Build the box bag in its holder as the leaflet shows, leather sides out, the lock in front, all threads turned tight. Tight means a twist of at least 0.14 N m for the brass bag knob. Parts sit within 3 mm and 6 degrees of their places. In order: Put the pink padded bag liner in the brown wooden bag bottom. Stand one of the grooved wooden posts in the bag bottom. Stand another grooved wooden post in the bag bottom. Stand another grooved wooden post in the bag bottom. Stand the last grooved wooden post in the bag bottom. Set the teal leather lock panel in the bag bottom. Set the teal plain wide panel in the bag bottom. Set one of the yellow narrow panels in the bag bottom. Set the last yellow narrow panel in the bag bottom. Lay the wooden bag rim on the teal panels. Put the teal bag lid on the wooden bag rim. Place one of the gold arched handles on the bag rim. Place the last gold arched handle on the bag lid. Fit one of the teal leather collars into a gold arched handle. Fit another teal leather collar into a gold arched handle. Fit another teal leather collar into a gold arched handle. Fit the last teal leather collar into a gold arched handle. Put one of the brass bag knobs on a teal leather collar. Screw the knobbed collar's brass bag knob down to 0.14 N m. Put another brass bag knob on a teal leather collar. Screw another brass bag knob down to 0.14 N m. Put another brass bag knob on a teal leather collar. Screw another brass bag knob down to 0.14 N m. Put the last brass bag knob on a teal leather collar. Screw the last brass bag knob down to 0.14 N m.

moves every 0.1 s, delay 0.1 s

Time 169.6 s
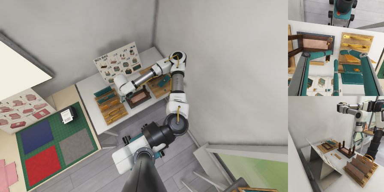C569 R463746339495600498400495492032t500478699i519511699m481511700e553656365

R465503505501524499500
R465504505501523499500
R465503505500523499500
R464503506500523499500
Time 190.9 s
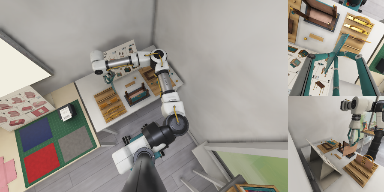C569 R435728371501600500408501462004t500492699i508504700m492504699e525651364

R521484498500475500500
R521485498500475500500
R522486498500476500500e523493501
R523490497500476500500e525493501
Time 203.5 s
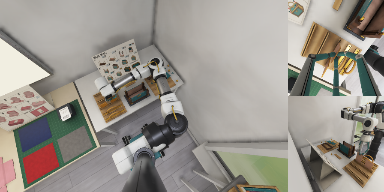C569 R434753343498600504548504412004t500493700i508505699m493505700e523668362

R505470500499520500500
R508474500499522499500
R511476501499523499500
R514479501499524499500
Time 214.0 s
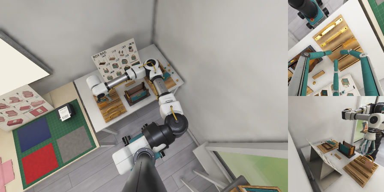C569 R427744337501600500421501561032t500478699i519511700m481511699e515669360

R469502489501524501500
R470502489501522501500
R473502490500520501500
R482502493500513500500
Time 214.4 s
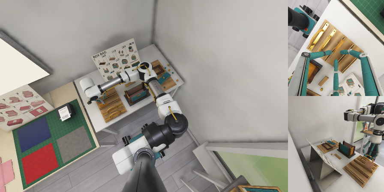C569 R416745334500600500441500580032t500478699i519511700m481511699e505671356

R491500496500507500500
R497499498
hold
hold
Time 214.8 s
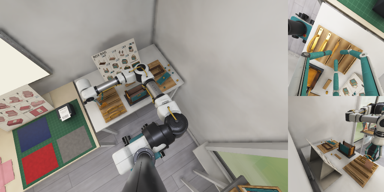C569 R412746332500600500451500587032t500478699i519511700m481511699e501672354

R500508496502500501500
R500517494503500502500
R501524493504499502500e503510499
R501525495503499502500
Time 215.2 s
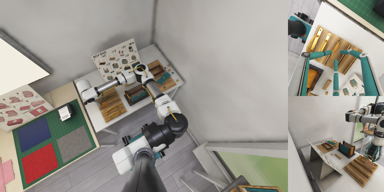C569 R412748332499600501450499587032t500478699i519511700m481511699e501673354

R500522497
R500518498501500501500
R500510498
hold
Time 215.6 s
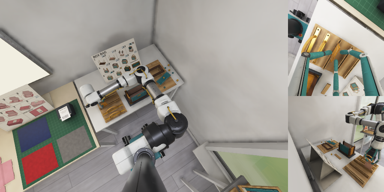C569 R412756331498600504450496586032t500478699i519511700m481511699e502676353

hold
hold
Rt500508501i491495500m508495501
Rt500507502
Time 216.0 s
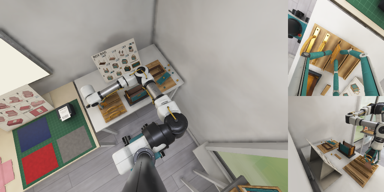C569 R412757331497600504450495586031t500478699i519511700m481511699e502677353

Rt500508501i491495500m509495500
Rt500510499i495497500
hold
hold
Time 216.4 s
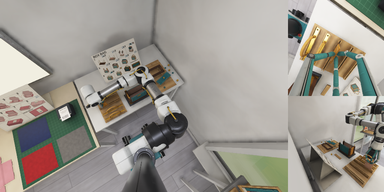C569 R412757331497600504450495586007t500491700i509505700m491505700e502677353

Rt500506499i498498499m502498499
Rt500507498i497497499m503496499
Rt500509497i496495498m504495498
Rt500509497i496493498m505493498
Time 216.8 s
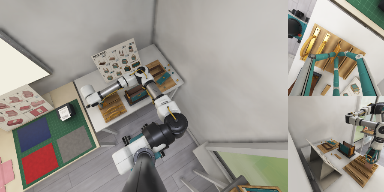C569 R412757331497600504450495586005t500493700i508506700m492506700e502677353

Rt500510497i496492498m505492498
Rt500510496i496491497m505491497
hold
hold
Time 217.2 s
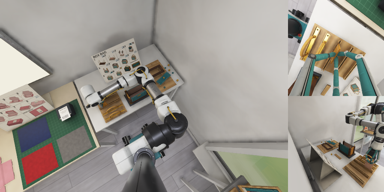C569 R412757331497600504450495586004t500493700i508505700m493505700e502677353

R499488499
R500475499500499500500
R503458501500495500500
R509449503500489500500
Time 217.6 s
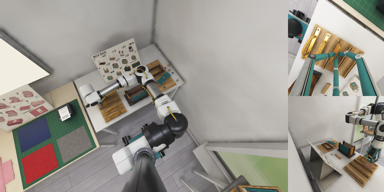C569 R412753331497600504450495586004t500492700i508504699m493504700e502676354

R522450508500483499500e521470515
R534456514500478499500e534472518
R545464518499476499500e545476519
R549468520499475499500
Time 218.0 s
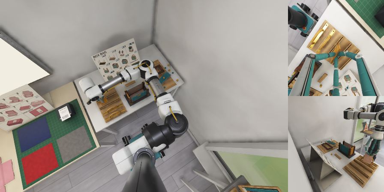C569 R420737334497600504434495575004t500492700i508504699m493504700e508667358

R551471521499476499500
R551472521500476498500
R551471521500476498500
R551471521500475498500
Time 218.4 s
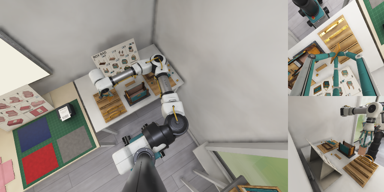C569 R436728341496600502416496553004t500492700i508504699m493504700e525661363

R551471521499475498500
R551472521499475498500
R552478521500476499500
R554485522500476499500e558491495
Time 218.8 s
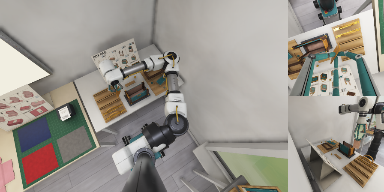C569 R453719349497600500404497527004t500492700i508504699m493504700e543656365

R555493523500476499500
R556499523500475498500
R556502523500475498500
R556504523500475498500
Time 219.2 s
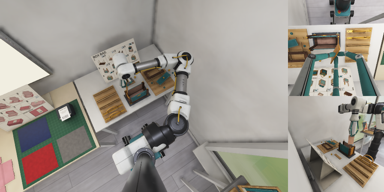C569 R472716357498600500400498499004t500492700i508504699m493504700e562654363

R556504523500476499500
R556504523501476499500
R554503522501477499500
R550503520501478499500e545498477
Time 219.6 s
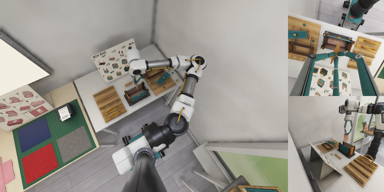C569 R490718365498600499404498471004t500492700i508504699m493504700e580655357

R541502517501482499500e536497480
R532502512501486499500e527498483
R519500507500491499500
hold
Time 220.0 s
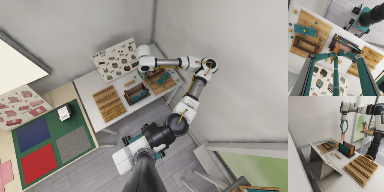C569 R504717370499600500412499453004t500492700i508504699m493504700e592653349

hold
hold
hold
hold
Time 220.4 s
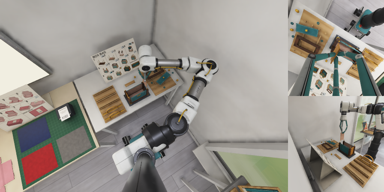C569 R505719371500600499413499450004t500492700i508504699m493504700e594654349

R500499498501501499500
R500500497
R500502497502502499500
R500504497
R500506498
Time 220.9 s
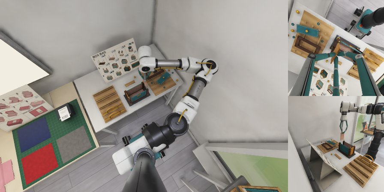C569 R506719371501600501413501451004t500492700i508504699m493504700e593654349

R500507498500500500500
R499507498
R499506498
R499506498
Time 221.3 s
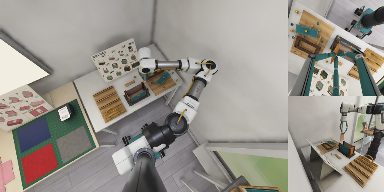C569 R506722371501600501412501452004t500492700i508504699m493504700e594655349

R500506498
R500506498
R500506499
R499506499
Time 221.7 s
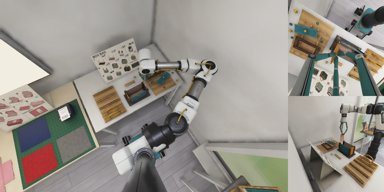C569 R506724371501600501412501452004t500492700i508504699m493504700e594656349

R499506499
R499506498
R500506498
R500506498
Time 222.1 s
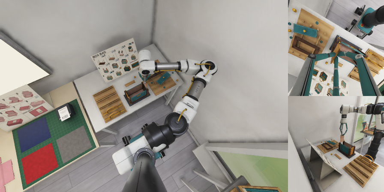C569 R506727371501600501412501452004t500492700i508504699m493504700e594657349

hold
hold
hold
R499500498
R499508498
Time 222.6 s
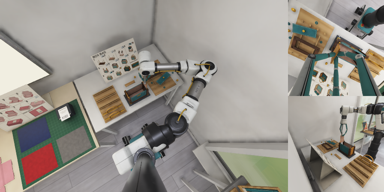C569 R506728371501600501412501452004t500492700i508504699m493504700e594657348

R500518498
R500527499
R500532499
R500534499
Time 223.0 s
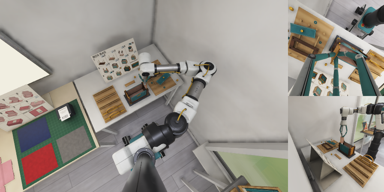C569 R506733371501600501412501452004t500492700i508504699m493504700e594659348

R500535498
R500534498
R500533498
R499528499e500507499
